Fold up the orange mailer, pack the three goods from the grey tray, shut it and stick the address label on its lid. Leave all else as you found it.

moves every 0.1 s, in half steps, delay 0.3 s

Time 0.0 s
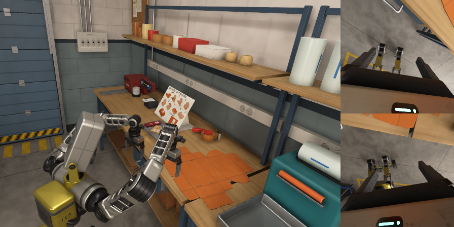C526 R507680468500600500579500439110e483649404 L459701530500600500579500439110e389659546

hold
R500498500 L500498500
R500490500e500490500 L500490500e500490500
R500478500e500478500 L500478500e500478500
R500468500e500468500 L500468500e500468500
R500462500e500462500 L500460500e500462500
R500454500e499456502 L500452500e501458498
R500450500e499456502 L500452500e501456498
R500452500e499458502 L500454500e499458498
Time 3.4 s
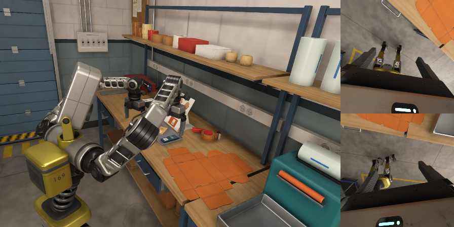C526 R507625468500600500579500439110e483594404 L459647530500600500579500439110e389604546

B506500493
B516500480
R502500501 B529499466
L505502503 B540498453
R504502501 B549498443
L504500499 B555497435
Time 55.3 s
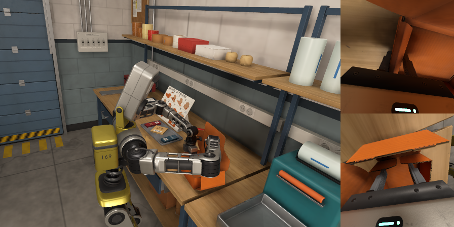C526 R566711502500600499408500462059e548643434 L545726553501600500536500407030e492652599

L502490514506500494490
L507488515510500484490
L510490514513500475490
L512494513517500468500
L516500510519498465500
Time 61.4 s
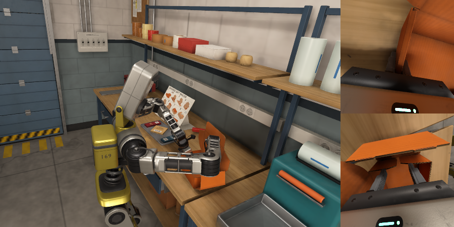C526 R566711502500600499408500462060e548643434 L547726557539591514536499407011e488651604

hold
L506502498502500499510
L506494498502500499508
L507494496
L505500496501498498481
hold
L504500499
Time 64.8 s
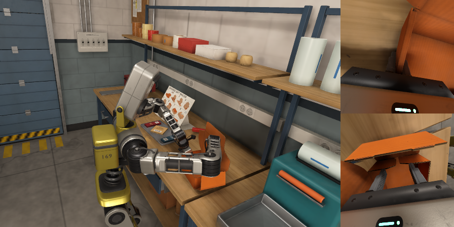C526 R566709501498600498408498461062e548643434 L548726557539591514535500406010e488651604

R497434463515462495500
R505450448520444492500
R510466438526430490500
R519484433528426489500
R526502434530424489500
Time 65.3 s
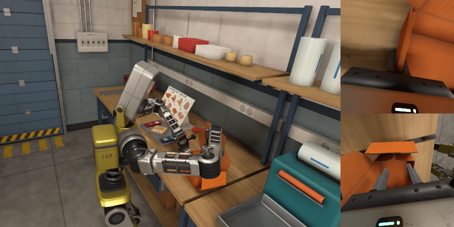C526 R564689494501600507418505444050e544636424 L548726557539591514536500407009e488651604

R527522439530424489500
R531536444528424487500
R531550459528424487500e476530470
R528562475528426487500e493524492
R523568493524438489500 Le504498499
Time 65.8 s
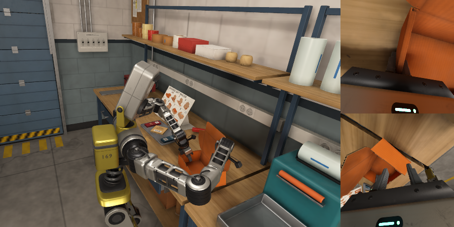C526 R570690475496593536481535408050e531646397 L548726557539591514536500407009e488651604

R517564507519454492500
R509544510511472495500
R504520505503488497500
R502506501
hold
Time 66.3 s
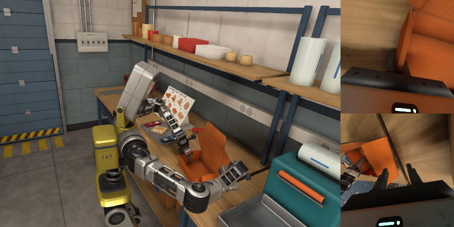C526 R576705473482586549527552419050e532652398 L548726557539591514536500407009e488650604

R502502499500500500500
R500502500
hold
hold
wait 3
R500500500
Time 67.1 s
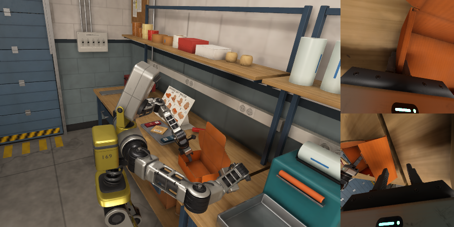C526 R576706473482585549530552420050e532653399 L548726557539591514536500407009e488650604

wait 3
R503524516
R502544533500500500505
R495526539498500499500
R491492538495500497505
R486480542500500500500
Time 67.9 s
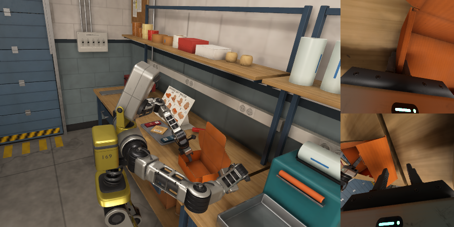C526 R576711477481585549530552420055e534655401 L548726557539591515536500407009e488650604

R483486547505500503500
R480494552507500504500
R479500555509500503500
R480504550507498502500
R484508543
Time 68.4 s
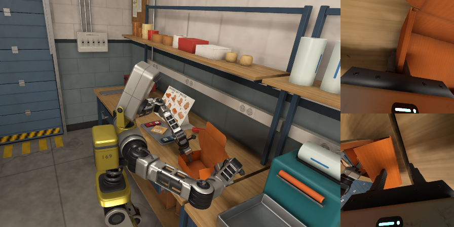C526 R572708487481585549530553421060e537654405 L548726557539591515536500407009e488650604

R487510533496500499500
R491510524486500496490e513486523
R493508519476500491500e519474534
R496508514469500489491
R499510509464500486500
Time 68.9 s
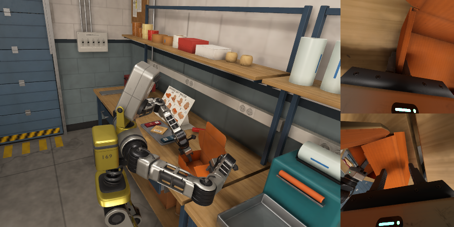C526 R568710499481585548531552420049e541655412 L548726557539591515536500407009e488650604

R498514507462500485493
R499518504464500486500
R501522502466500485500
R502534501471500482500
R504544505478500477500
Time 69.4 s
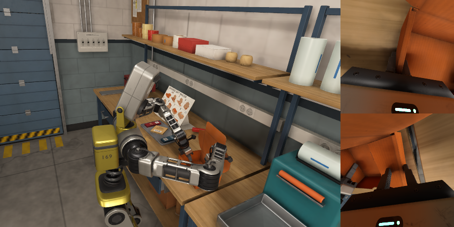C526 R567713502493598519535520408034e546648425 L548726557539591515536500407009e488650604

R507548504492502473500
R509542501505502469500
R511530501513500467497
R511518503515500466500
R509510503511500469500
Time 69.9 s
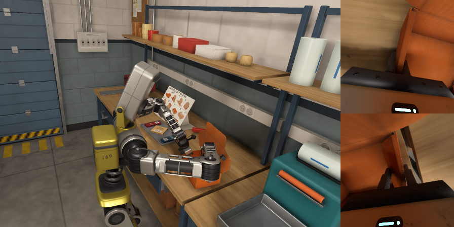C526 R568722503516599505535499407034e548648432 L548726557539591514536500407009e488650604

R509506501509500474488e498500488
R509502495506498486500
R508500491503500495490
R509498489498500499490
R509494487495500497490
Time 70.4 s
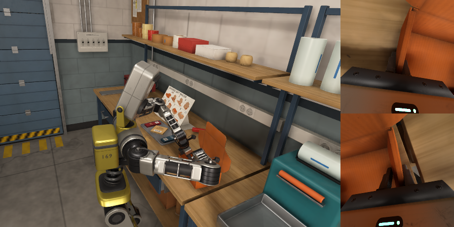C526 R570724503539591516536501407026e547649427 L548726557539591515536500407009e488650604

R507494489495500497490
R506498494497500497490
R505500496498500499491
R503500497496500499491
R503500497496500499492
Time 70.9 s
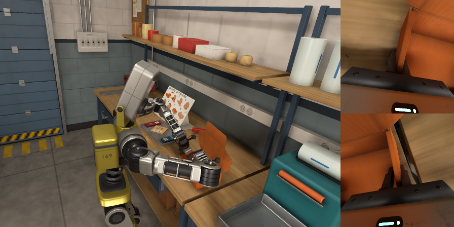C526 R571723502539591516536501407018e546648425 L548726556539591514536499407009e488650604

R502500499498500499493
R502500499498500499493
R500500500498500499495
R499498502500500500495
R499500502500500500495
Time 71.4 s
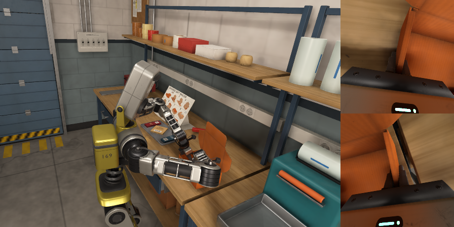C526 R571724501539591515536500407009e546648425 L548726556539591514536499407009e488650604

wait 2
R499508502500500500507
R499518502
R501524502
R500532500
R498534501501500502507
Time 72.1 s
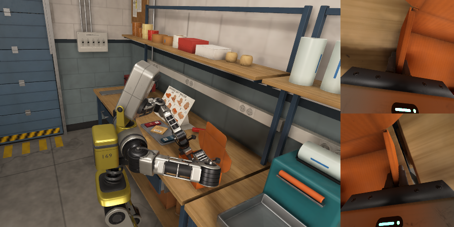C526 R571724501540590515536499407009e547649426 L548726557539591515536500407009e488650604

R498532501
R500530500
hold
hold
R500526500
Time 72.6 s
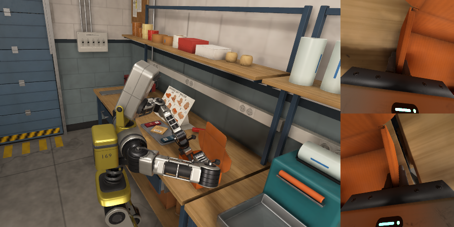C526 R571726501540591515536500407010e547650426 L548726557539591515536500407009e489650604

R500516500
R500506500
R501504502
hold
R501504502
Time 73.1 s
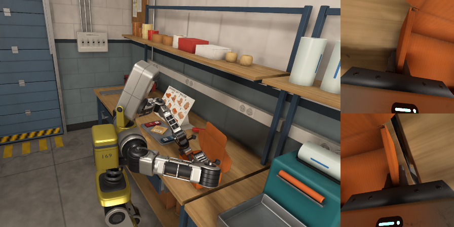C526 R571727501539591515536500407010e547650426 L548726557539591515536500407009e488650604

hold
R501500502499500498490 L501504502
R502478499 L503482503
R502456499 L505458503
R499446498 L502444499
R499446498 L500444500
R500446500 L501446502
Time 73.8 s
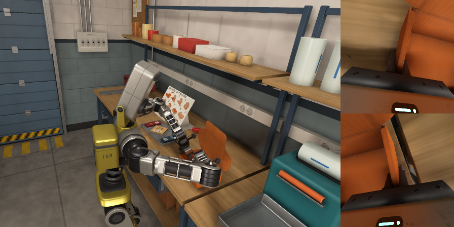C526 R571722501540591515536500407009e546648425 L549722557540591515536499407009e488648604

R500450500 L501452502
R499470498 L500470500
hold
hold
R500502500
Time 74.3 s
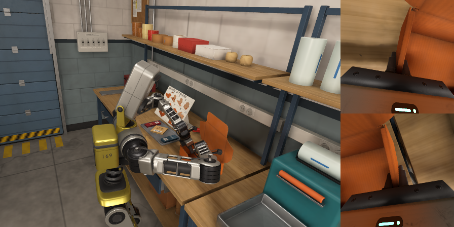C526 R571709501540591515536500407009e545642423 L548709557540591515536499407009e486641605

hold
B498500504
B495500511
B492500520
B490500528
R499500502 L499500502 B487499535
B484499542
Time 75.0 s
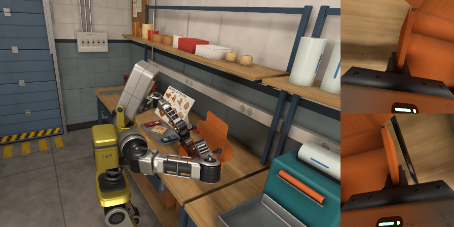C526 R570709503539591516538500407009e546642426 L546709559539591516538500407009e481641606

B481499549
B479499556
B477499562
B475499566
L498498501 B473498570
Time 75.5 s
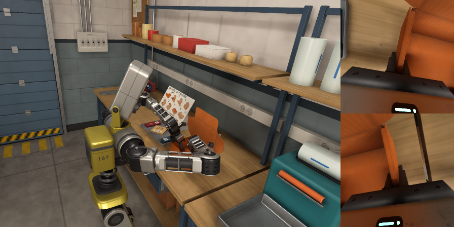C526 R561709518537591521550499413009e547642436 L530709569537591521550500413009e460641607

L498498501502498499500 B471498575
R500500500 B470498578
R500500500500500500500 B470498580
B469498581
B469498582
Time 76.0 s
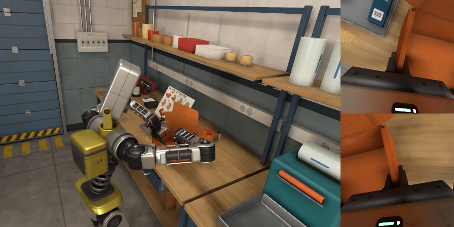C526 R535709543529591531573500432009e545642464 L490709583529591531573500431009e408641598

B469497582
B469497581
B470498579
B471498577
B472498573
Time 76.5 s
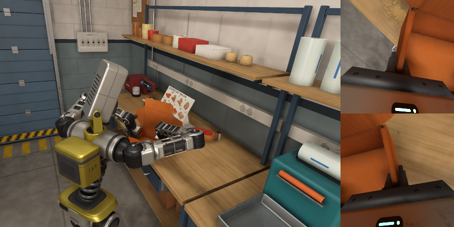C526 R505709559520591538589500455009e537642483 L450709585520591538589500455009e372641579

B474498569
B476499564
B478499559
B480499553
B482499546
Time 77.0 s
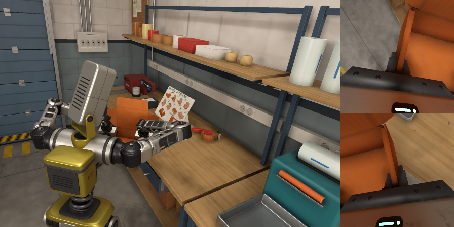C526 R467709566507591542599500484009e520642506 L407709574507591542599500484009e332641542

R502500499 L502500501 B485500539
R502500499 B488500532
B491500525
R502500499 B494500516
L502500501 B497500508
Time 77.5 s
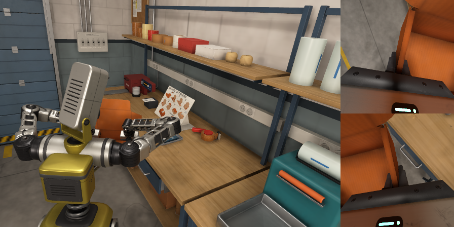C526 R445709565500591543600500502009e509642514 L385709562499590543600500502009e317641518

R502500499 B501500503
B507500503
B514500507
B522500511
B529500515
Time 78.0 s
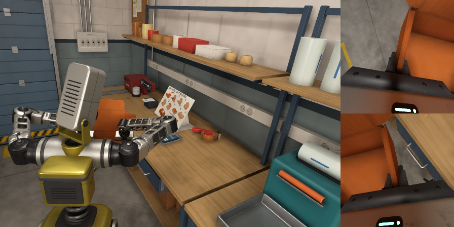C526 R440709564498590543600500506009e506642517 L380709559497590543600500506009e315641515

B535501518
B541501521
L496500501 B547501523
B552501526
B557501528
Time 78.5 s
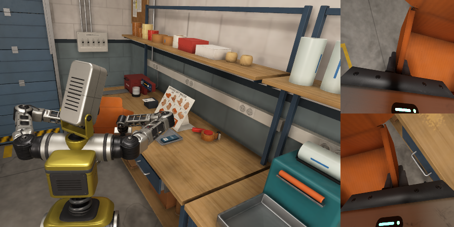C526 R432709581495590542599500511009e500642539 L373709572495590542599500511009e309641526

B561502530
R500500500 B564502532
B567502534
B570502535
B571502535
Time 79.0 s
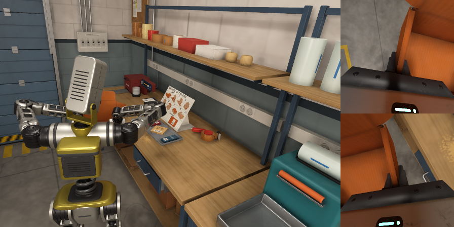C526 R414709613491591541598500522009e485642580 L356709598491591542598500522009e297641546

B571502536
B571503536
B571503535
B569502534
B567502534
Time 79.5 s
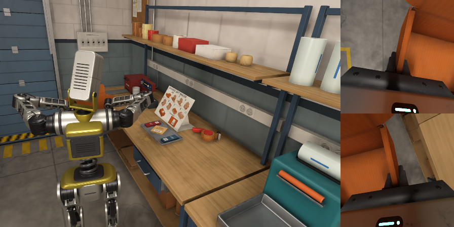C526 R386709651485591540594500535009e461642628 L330709628485591540594500535009e279641568

B564502532
B560502530
B556501528
B552501526
B546501523
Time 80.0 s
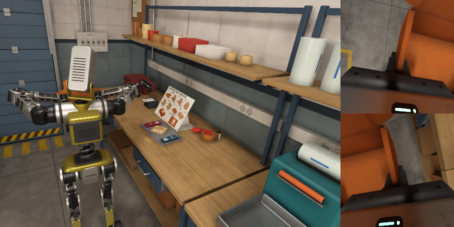C526 R355709683481591538589500547009e433642669 L302709653481591538589500547009e260641587

B540501520
B534501517
L502500499 B528500514
R502500499 B521500510
B514500507
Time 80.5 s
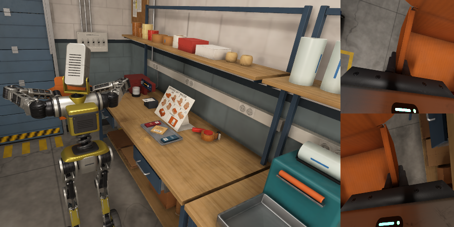C526 R331709702477591536584500554009e411642695 L281709669477591536584500554009e246641598

hold
hold
hold
hold
hold
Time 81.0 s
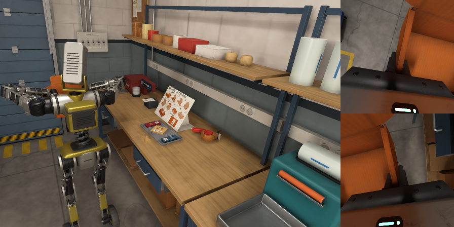C526 R323709709476591535582500557009e405642701 L274709673476591535582500557009e242641601

L500500500 B500500499
B501500495
B503500488
B505500479
L501500502 B507500471
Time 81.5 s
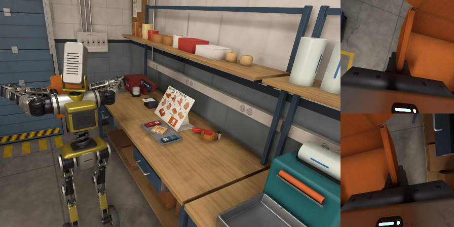C526 R323709708476591535582500557009e405642701 L275709673476591535582500557009e242641601

R502500501 B509500464
B510499458
L501500502 B511499451
R502500499 B513499444
B514500439
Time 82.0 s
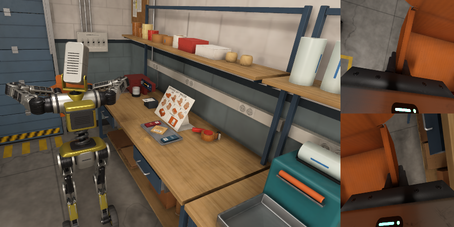C526 R333709713479591537587500549009e414642699 L281709683479590537587500549009e242641614

B515499434
B516499429
R502500499 B518499425
L501500502 B518499423
B518499421
